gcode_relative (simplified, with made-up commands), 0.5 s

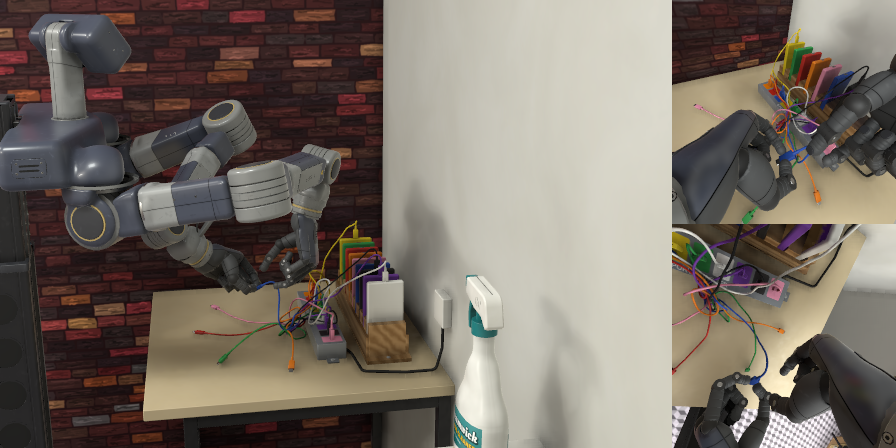R 392 -111 185, -77 18 -61, 51 -40 -76, 16, tips 15 25 124, 15 69 125, 6 44 74, -10 40 66, -21 39 60. L 366 -79 141, 58 -34 -74, -41 -91 10, 2, tips 18 -34 106, 18 -57 108, 6 -45 62, -10 -42 56, -22 -42 51. Base. Camera 104 -1763 739, 24 94 -26, 97 -25 -1

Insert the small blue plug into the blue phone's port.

T1 G91 G1 X-12.8 Y22.1 Z-24.9 A1.0 B8.0 C-0.7 S14.2
T1 M100 (thumb) 0.0 -2.8 0.5
T1 M100 (index) 0.0 1.3 0.4
T1 M100 (middle) 0.2 0.2 1.7
T1 M100 (ring) -1.0 -0.1 0.1
T2 G91 G1 X0.0 Y0.0 Z0.0 A0.0 B0.0 C0.0 S0.0
